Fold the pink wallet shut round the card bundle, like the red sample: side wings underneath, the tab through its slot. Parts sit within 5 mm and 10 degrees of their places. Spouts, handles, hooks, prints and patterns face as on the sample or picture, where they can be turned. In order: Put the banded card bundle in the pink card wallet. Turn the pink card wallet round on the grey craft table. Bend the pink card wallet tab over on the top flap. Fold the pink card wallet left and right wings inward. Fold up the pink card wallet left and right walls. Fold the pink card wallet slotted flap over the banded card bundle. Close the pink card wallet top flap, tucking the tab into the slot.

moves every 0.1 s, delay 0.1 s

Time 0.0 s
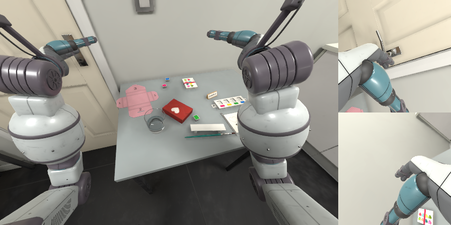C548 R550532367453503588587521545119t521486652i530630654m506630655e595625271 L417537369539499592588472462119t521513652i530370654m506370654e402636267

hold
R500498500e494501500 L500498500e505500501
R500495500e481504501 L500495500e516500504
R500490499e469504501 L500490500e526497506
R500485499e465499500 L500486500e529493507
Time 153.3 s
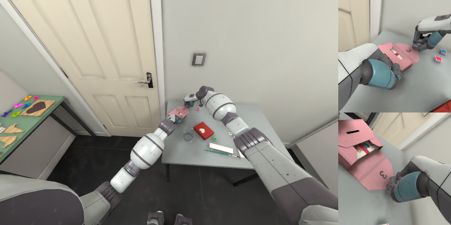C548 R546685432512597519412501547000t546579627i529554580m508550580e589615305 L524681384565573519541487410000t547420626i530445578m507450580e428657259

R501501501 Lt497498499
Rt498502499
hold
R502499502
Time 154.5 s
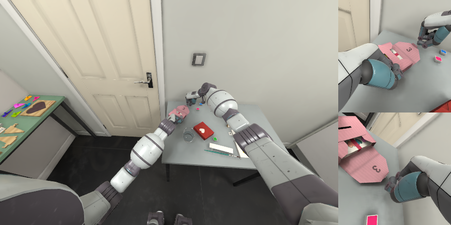C548 R550682436512597519412501547000t547578627i529555579m508550580e589611308 L524681384565573519541486410000t546420626i529445578m507450580e428657259

Rt500501499
R500501500i500499500 Li501501500
hold
hold
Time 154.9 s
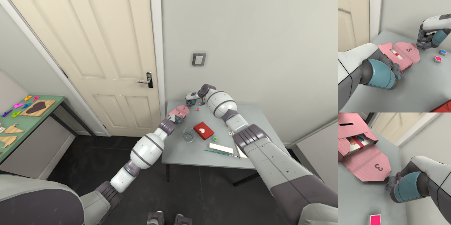C548 R550684435512597519412501547000t547578626i529554579m508550580e588612307 L524681384565573519541487410000t546420626i529445578m507450580e428657259

R497494500t499501500
R495489499i500499500 Lm501500500
R494490497t499502500i501498500
R495499496
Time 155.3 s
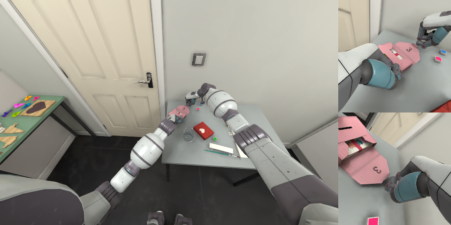C548 R549681435512597520412501547000t547578627i529554579m508550580e589612307 L524681384565573519541487410000t546420626i530445578m508450580e428657259

R497507497
R499511499i501499500 Lt498497500m499500500
R498510498
R496507496t499503498 Li499500500
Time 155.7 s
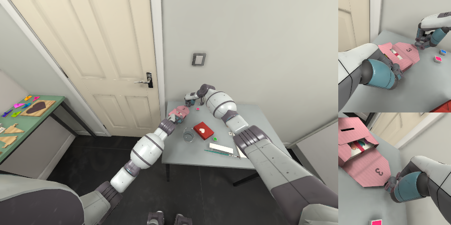C548 R548684434512597519412502547000t547578627i530553579m508550580e589613306 L524681384565573519541487410000t546420626i530445578m508450580e428657259

R496504495 Li499500500
R497505495
R498505497t498504497
R499504499 Lt498498499i501500500
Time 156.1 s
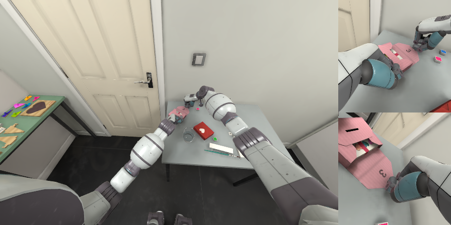C548 R546685432512597519412501547000t547578627i530553579m508550580e589615305 L524681384565573519541487410000t546420626i529444578m507450580e428657259

R499504500t498504497
R499504500t498504497
R500504500t498505497
Li500501500
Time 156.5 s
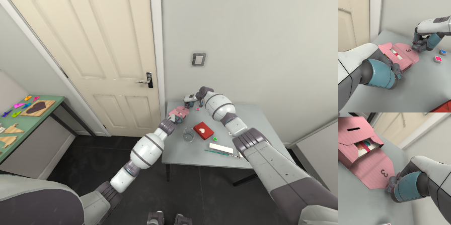C548 R546687432512597519412501547000t547579626i530553579m508550580e588615305 L524681384565573519541487410000t546419626i530444578m507450580e428657259

R500499501t498504498
R501495502i500500501
R502491504
R504489505 Lt497499500
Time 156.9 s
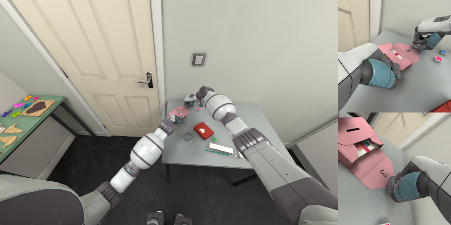C548 R546686432512597519412501547000t547579626i530553579m508550580e588615305 L524681384565573519541487410000t547419626i530444578m507450580e428657259

R505487506t499501499
R506487506t499500500
R507494507t500500499
R508503507t500500499
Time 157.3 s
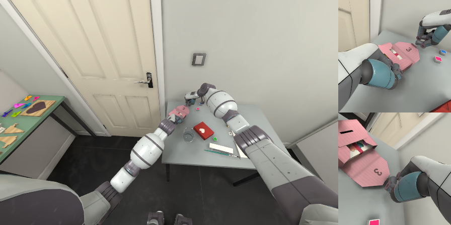C548 R548680434512597519412501547000t547578627i530553579m508550580e589613306 L524681384565573519541487410000t546420626i530444578m507450580e428657259

R505511504
R502512501t499501500
R500510499
hold
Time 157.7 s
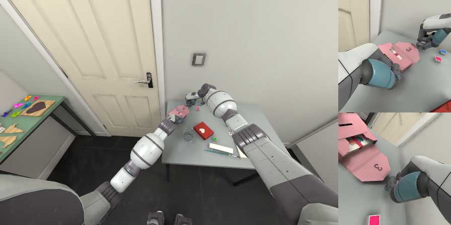C548 R550684435512597519412502547000t548578627i530553580m508550580e587612308 L524681384565573519541487410000t546420626i530444578m507450580e428657259

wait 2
Rt499502499
R499502499i500499500
R497503498
R496503497t499502499
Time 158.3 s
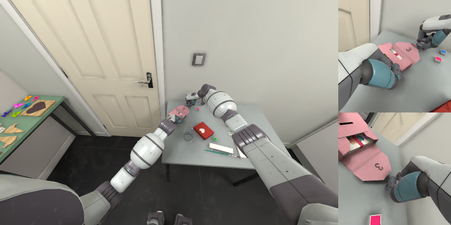C548 R550684435512597519412501547000t548578627i530553580m508550580e587612308 L524681384565573519541487410000t546420626i530444578m507450580e428657259

R496502497
R497501497
R498501496 Lt498499500
R497496496500499500500
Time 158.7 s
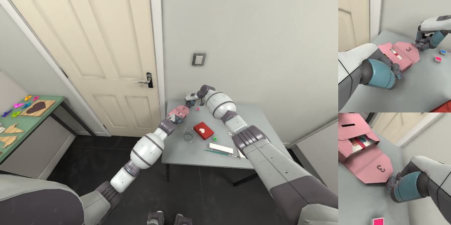C548 R548685434512597519412501547000t548578627i530553579m508550580e588614306 L524681384565573519541487410000t546420626i530444578m507450580e428657259

R496491496500498500500t499503499
R495484495500497500500t499503498e509496499
R495482493e512496497
R494480491499500501500t499504497e513498495 Lm501500500
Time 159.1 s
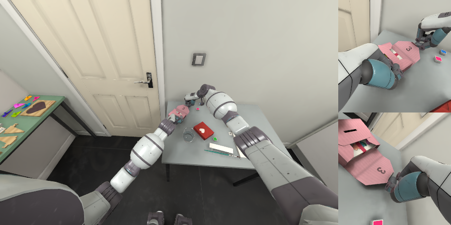C548 R547682433512597520411501546000t547578627i530553579m508550580e590614305 L524681384565573519541487410000t546420626i530444578m507450580e428657259

R492482488497501502500e511502494
R490482485495502504500t499504497e509503494
R489484483492504506500t498505497e507502495
R490488482489505509500
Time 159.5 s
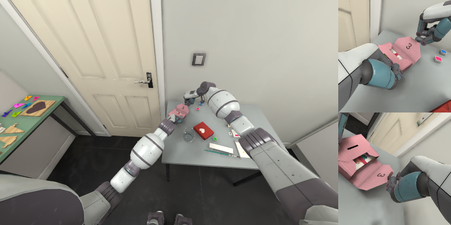C548 R544674428510598517411501546000t547578627i530553579m508550580e595614303 L524681384565573519541487410000t546420626i530444578m508450580e428657259

R489493482487506510500 Lm499500500
R490499482485507511500t499503498i500500501
R490502483485507511500t500501499i499500500
R491505483484507511500i499500500
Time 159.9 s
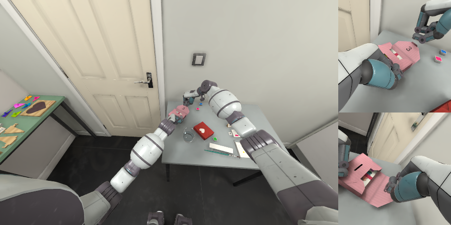C548 R539670420498600500416498554000t547579627i530553579m508550580e595615302 L524681384565573519541487410000t546420626i530444578m507450580e428657259

R491506483484507510500i500499500 Lt498498500
R491508483484507509500i501500500
R491509483484507509500 Lm501500500
R492512485483507508500
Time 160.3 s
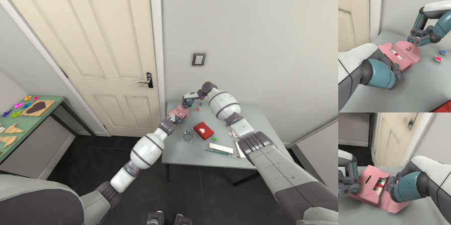C548 R534672412482596480422499562000t547578627i530553579m508550580e593617301 L524681384565573519541487410000t546420626i530444578m507450580e428657259

R494513489483506508500
R497512493483506508500i500499500
R501511496483506508500t499502499 Lm499500500
R503510498484506507500
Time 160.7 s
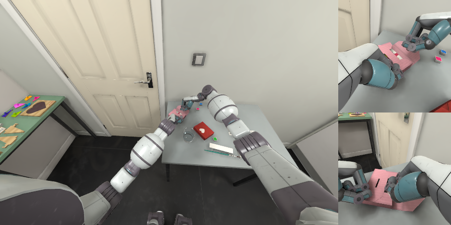C548 R531676406469587461428505569000t548578627i530553579m508550580e589618302 L524681384565573519541487410000t546420626i530444578m508450580e428657259

R505509499486505505500
R504509496489503504500
R500510492
R498509489
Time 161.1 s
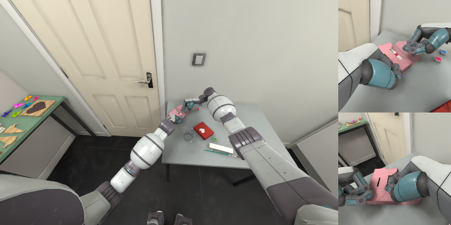C548 R532680404459574447432513572000t548578627i530553579m508550580e583615307 L524681384565573519541487410000t546420626i530444578m507450580e428657259

R496506489
R497504491 Lt498499499
R497502495 L499502499
R498502497 L499502498
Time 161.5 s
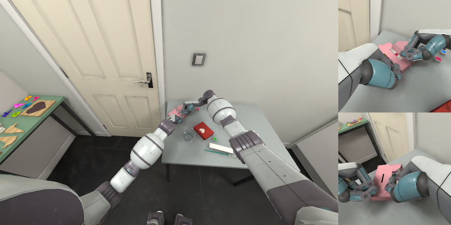C548 R531682400459574446432514572000t548578627i530553579m508550580e585619303 L524681384565573519541487410000t546420626i530444578m507450580e428657259

L498502498
R499501499 L499502498
hold
Lt498498500
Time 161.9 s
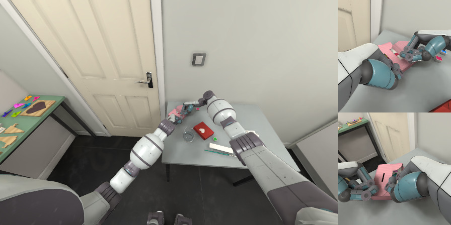C548 R530683399459574446432514572000t548578627i530553579m508550580e585620302 L524681384565573519541487410000t546420625i530444578m507450580e427657259

hold
hold
R502493505506498497500
R505486509513496495500
R509483515517494494500
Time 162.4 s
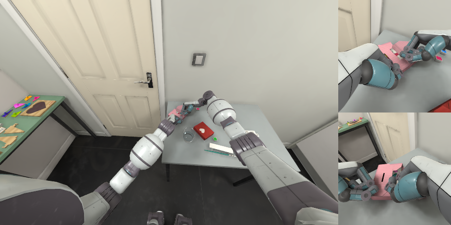C548 R531682399460575448431513571000t548578627i530553579m508550580e586620302 L524681383565573519541487410000t547420625i530444578m507450580e427657258

R512488519516494494500
R513491524516493494500e506487509 L500503500
R515493527516493493500 L500503501t497499500
R517495529516493492500
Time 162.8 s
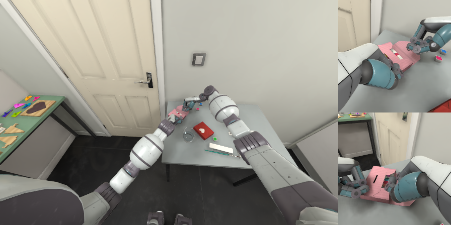C548 R535677408471588464426503567000t548578627i530553579m508550580e589617303 L524681383565573519541487410000t547420625i530444578m507450580e427657259

R518497530515493492500
R519499531515493492500
R519503530515492492500 Lt497499501
R519508530515492491500
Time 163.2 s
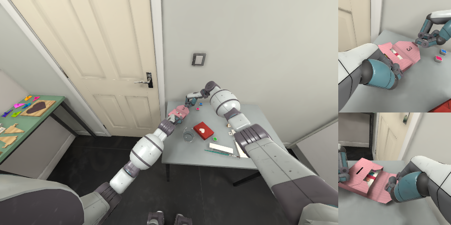C548 R543676420483597481420498559000t548578627i530553579m508550580e588611308 L524682384565573519541487410000t546420625i530444578m507450580e427657259

R518514527515493490500
R513518521513494491500
R507521512510495493500
R502520505506497496500
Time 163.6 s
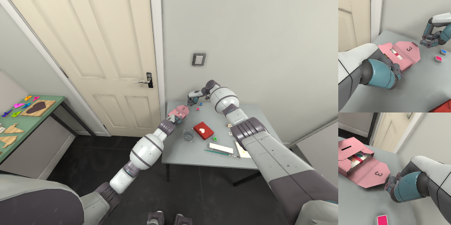C548 R550681431496600499413497550000t548578627i530553579m508550580e584606313 L524681384565573519541487410000t546420626i530444578m507450580e427657258

R499518500503499498500
R499512499 Lt497498501
hold
hold
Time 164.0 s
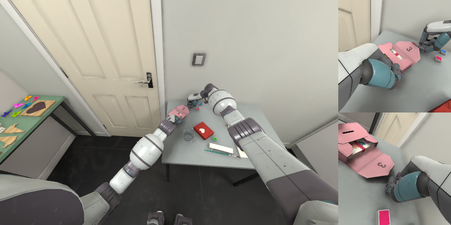C548 R551688432500600504412498548000t548578627i530553579m508550580e582608313 L524681383565573519541487410000t546420626i530444578m507450580e427657258

hold
hold
R498501498 Lt497499500
R495501495
R493502492
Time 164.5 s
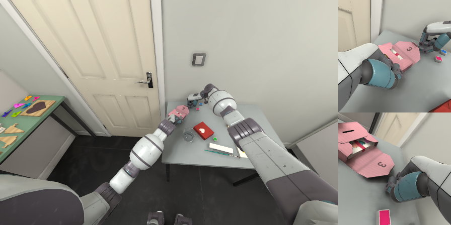C548 R551688432500600504412498548000t548578627i530553579m508550580e582608313 L524681384565573519541487410000t547420626i530444578m507450580e427657258

R493500491
R495494493
R496489494
R496486494496502503500
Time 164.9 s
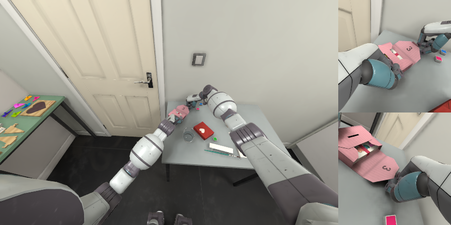C548 R548687428500600504412498548000t548578627i530553579m508550580e585612309 L524681383565573519541487410000t546420626i530444578m507450580e427657258

R494487492491505506500
R493488489487507509500
R491489488485508510500
R491491486485509510500t498503498
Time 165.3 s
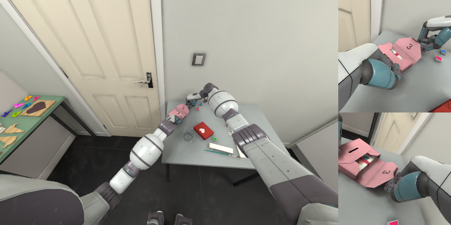C548 R545682425493600495415497553000t548578627i530553579m508550580e587612308 L524681384565573519541487410000t546420626i530444578m507450580e427657258

R491492486484509510500e501498501
R491496485483508509500t498504497
R490496485483508509500 Lt496499500
R489499485483508508500
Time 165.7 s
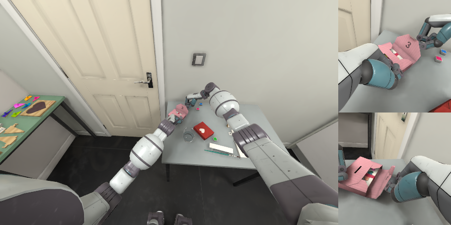C548 R541678418479595475422499563000t547578627i530553579m508550580e587612308 L524681384565573519541487410000t546420626i530444578m507450580e427657259

R489502485483508508500t498504497
R489503485483507507500t498505497
R489504484483507507500 Lm501500500
R490504485486505505500
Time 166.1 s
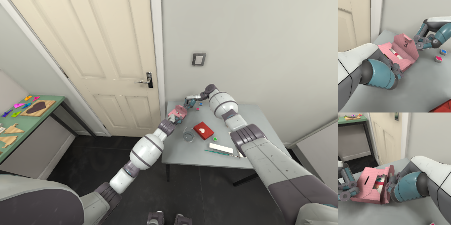C548 R536678411465584458430506571000t547579627i530553579m508550580e585613308 L524681384565573519541487410000t546420625i530444578m507450580e427657259

R492505486490504503500
R494506488495502502500t498505497 Lt497499501
R495507489497501501500
R496507489
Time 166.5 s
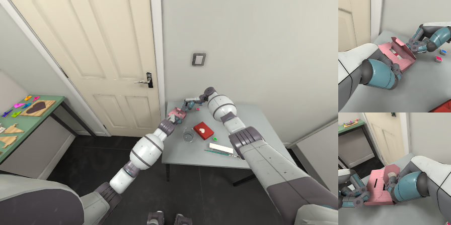C548 R532679405458575448434513574000t547579626i530553579m508550580e584616306 L524681384565573519541487410000t546420625i530444578m508450580e427657258

R496508488 Lm499500500
R497508488
R496506490
R496504493i500500501 L500503499
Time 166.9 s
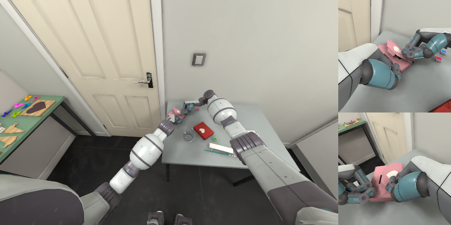C548 R531682400458574448434514574000t547580626i530553579m508550580e586620302 L524681384565573519541487410000t546420626i530444578m507450580e427657258

R497503496
Rt498504497 L500502499
R499502499 L499502499m501500500
Ri499500500
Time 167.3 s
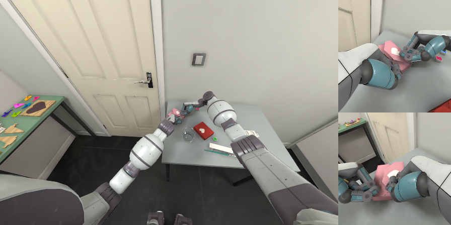C548 R530682398457574448434514574000t547580626i530554579m508550580e587622300 L523681383565573519541487410000t546420626i530444578m507450580e427657258

hold
hold
R500501500 Lm499500500
hold
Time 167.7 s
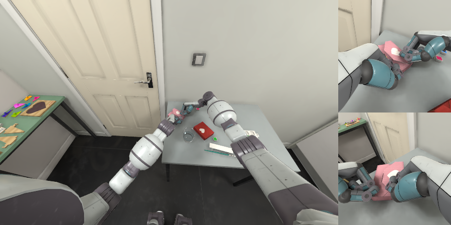C548 R530683398457574448434514574000t546580626i529555579m508550580e587622300 L523681383565573519541487410000t546420626i530444578m507450580e427657258

hold
Lt498499500
hold
Ri499500500m500501501
Ri499500500
Rt499503498i501500500 L501502500
R500502500 L501502501
L502502502
hold
Rm500499500 L502502502
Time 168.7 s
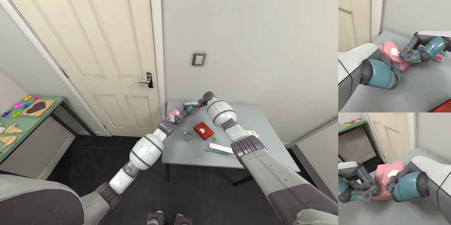C548 R530683398457574448434514574000t547580625i530555579m508551581e587622300 L523681383565573519541487410000t546420626i530444578m507450580e427657258

R500502500m500499499 Lm501500500
R500503500t498503499
R500504500
hold
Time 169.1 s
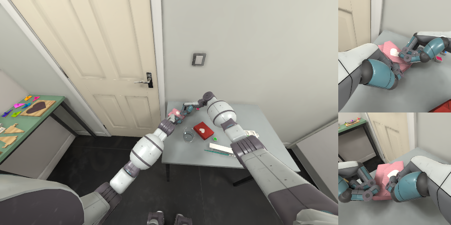C548 R530683398457574448434514574000t547580626i530555579m508550580e586622300 L524681384565573519541487410000t546420626i530444578m508450580e428657258

R500503501
hold
Lm499500500
hold
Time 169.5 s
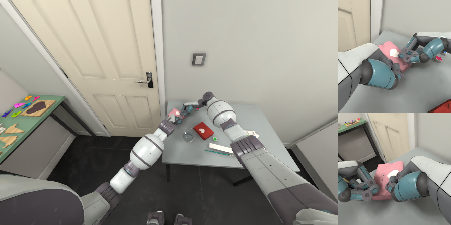C548 R530684398457574448433513573000t547580626i530556579m508550580e586622300 L524681384565573519541487410000t546420626i530444578m507450580e428657259

Ri500500499
hold
R500500501 L500500500
R501498502 L500498499
R503494504i500500499 L498494497
R505489506500500499500t497503498 L496489495499500501500
R509482509505500496500t500499500 L491482492497500506500t500499500e493497507
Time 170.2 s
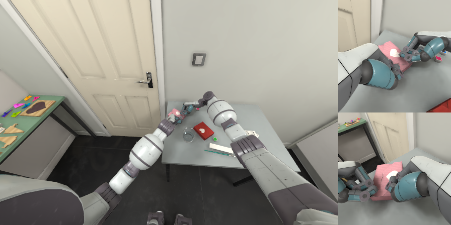C548 R530682399457574448434514573000t546580626i530556578m508550580e586621300 L523680382565574519541486410000t546421627i530444578m507450580e427657258

R514477511511499492500t501498500 L486476489495499512500t501500500e494495514
R523471513515498489500t501498500e529491494 L478470488493498517500e493493521
R528467513516498488500 L472467487492498519500i500501500
R532467511516498488500 L468465490491499520500
